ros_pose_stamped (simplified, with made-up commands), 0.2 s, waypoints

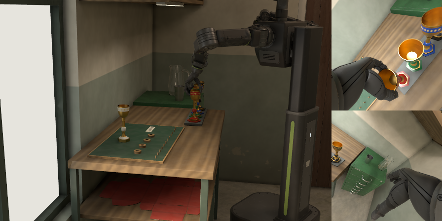R 441 -339 1185, 0 0 -100, 97 26 0, 81, tips 13 -10 103, 18 89 104, 3 90 105, -11 90 102, -24 88 86. L 391 296 942, -33 -11 -94, -88 -32 35, 51, tips 13 -8 105, 20 -71 105, 5 -72 105, -8 -34 50, -18 -34 45. Base. Camera -1011 2184 1394, 63 -74 -23, -76 -65 1
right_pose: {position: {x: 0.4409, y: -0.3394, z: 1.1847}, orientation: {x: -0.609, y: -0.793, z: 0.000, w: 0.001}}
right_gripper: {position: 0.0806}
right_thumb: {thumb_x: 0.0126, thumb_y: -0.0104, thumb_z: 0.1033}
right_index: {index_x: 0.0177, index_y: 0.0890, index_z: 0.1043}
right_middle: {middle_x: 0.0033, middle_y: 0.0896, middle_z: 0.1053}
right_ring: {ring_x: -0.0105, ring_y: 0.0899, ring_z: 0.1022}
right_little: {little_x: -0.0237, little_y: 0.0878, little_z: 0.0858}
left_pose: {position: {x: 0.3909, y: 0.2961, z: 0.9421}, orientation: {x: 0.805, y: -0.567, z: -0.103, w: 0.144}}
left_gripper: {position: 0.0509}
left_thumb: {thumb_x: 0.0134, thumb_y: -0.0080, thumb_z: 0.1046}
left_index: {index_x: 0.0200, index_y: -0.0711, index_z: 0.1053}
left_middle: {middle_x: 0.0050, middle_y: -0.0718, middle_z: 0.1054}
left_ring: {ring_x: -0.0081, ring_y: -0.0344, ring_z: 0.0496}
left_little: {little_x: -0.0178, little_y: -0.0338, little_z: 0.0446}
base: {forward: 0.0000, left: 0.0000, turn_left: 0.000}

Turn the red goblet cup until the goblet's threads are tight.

right_pose: {position: {x: 0.4410, y: -0.3395, z: 1.1847}, orientation: {x: -0.609, y: -0.793, z: 0.000, w: 0.001}}
right_thumb: {thumb_x: 0.0125, thumb_y: -0.0103, thumb_z: 0.1033}
left_pose: {position: {x: 0.3909, y: 0.2969, z: 0.9426}, orientation: {x: 0.558, y: -0.811, z: -0.143, w: 0.101}}
left_gripper: {position: 0.0353}
left_thumb: {thumb_x: 0.0124, thumb_y: -0.0170, thumb_z: 0.1036}
left_index: {index_x: 0.0200, index_y: -0.0661, index_z: 0.1053}
left_middle: {middle_x: 0.0050, middle_y: -0.0668, middle_z: 0.1044}
left_ring: {ring_x: -0.0081, ring_y: -0.0351, ring_z: 0.0489}
left_little: {little_x: -0.0177, little_y: -0.0338, little_z: 0.0443}
base: {forward: 0.0000, left: 0.0001, turn_left: 0.000}
